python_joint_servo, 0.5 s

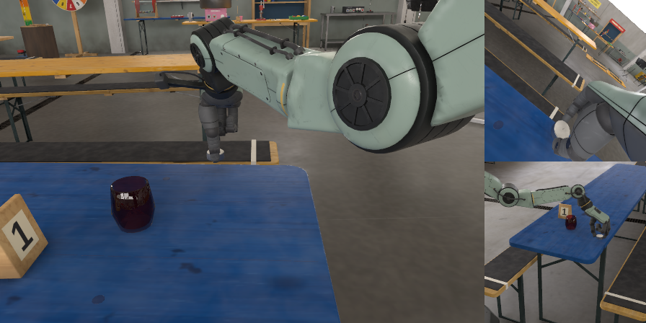R joints -30 49 48 -20 -64 33, 794 355 821, 2 1 -100, 100 0 2, 19, tips 20 29 149, 20 82 150, 8 53 83, -13 49 74. Torso joints 567. Camera 61 302 1116, 91 0 -41, -1 -100 -2
arm.servo_j([-0.519, 0.854, 0.840, -0.342, -1.117, 0.578])
arm.gripper.move(0.019)
arm.move_thumb(0.020, 0.029, 0.149)
arm.move_index(0.020, 0.082, 0.150)
arm.move_middle(0.008, 0.053, 0.083)
arm.move_ring(-0.013, 0.049, 0.074)
torso.move(0.567)

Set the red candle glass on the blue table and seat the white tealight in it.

arm.servo_j([-0.646, 0.751, 1.196, -0.383, -1.399, 0.605])
arm.gripper.move(0.005)
arm.move_thumb(0.020, 0.034, 0.148)
arm.move_index(0.021, 0.078, 0.149)
